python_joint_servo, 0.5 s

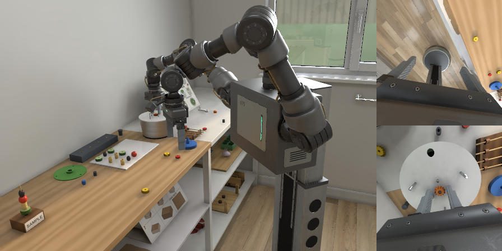R joints -15 120 -29 73 -52 40 40, 306 -783 136, 0 0 -100, -68 73 0, 36. L joints 154 -2 -138 105 -26 52 -162, 454 55 301, 0 0 -100, 0 -100 0, 110. Torso joints 727. Base. Camera 770 1078 743, -31 -88 -34, -94 35 -4
right.servo_j([-0.268, 2.089, -0.502, 1.270, -0.913, 0.702, 0.701])
right.gripper.move(0.036)
left.servo_j([2.693, -0.027, -2.410, 1.827, -0.454, 0.903, -2.819])
left.gripper.move(0.110)
torso.move(0.727)
base.move(0.000, 0.000, 0.000)

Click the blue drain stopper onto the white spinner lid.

right.servo_j([-0.180, 2.191, -0.557, 1.336, -0.948, 0.763, 0.728])
right.gripper.move(0.031)
left.servo_j([2.693, -0.028, -2.409, 1.825, -0.454, 0.906, -2.819])
torso.move(0.726)
